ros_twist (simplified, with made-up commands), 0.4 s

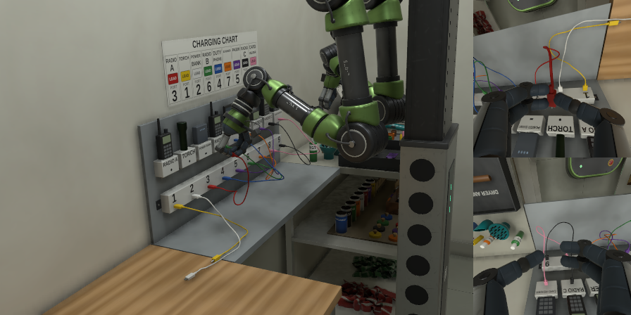R 334 -435 281, 23 0 -97, 1 100 0, 21, tips 0 -19 130, 12 19 130, -12 18 130. L 408 205 253, 30 -16 -94, 28 96 -8, 5, tips 0 11 128, 12 -12 131, -12 -11 131. Base. Camera -310 1416 646, 48 -83 -27, -87 -49 -6

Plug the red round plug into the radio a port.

right_twist: {linear: {x: 0.000, y: 0.000, z: 0.000}, angular: {x: 0.00, y: 0.00, z: 0.00}}
right_gripper: {position: 0.021}
right_thumb: {thumb_x: 0.000, thumb_y: 0.000, thumb_z: 0.000}
right_index: {index_x: 0.000, index_y: 0.000, index_z: 0.000}
right_middle: {middle_x: 0.000, middle_y: 0.000, middle_z: 0.000}
left_twist: {linear: {x: 0.160, y: 0.140, z: -0.074}, angular: {x: -0.17, y: 0.18, z: 0.25}}
left_gripper: {position: 0.000}
left_thumb: {thumb_x: 0.000, thumb_y: 0.000, thumb_z: 0.000}
left_index: {index_x: 0.000, index_y: 0.000, index_z: 0.000}
left_middle: {middle_x: 0.000, middle_y: 0.000, middle_z: 0.000}
cmd_vel: {linear: {x: 0.000, y: 0.000}, angular: {z: 0.000}}
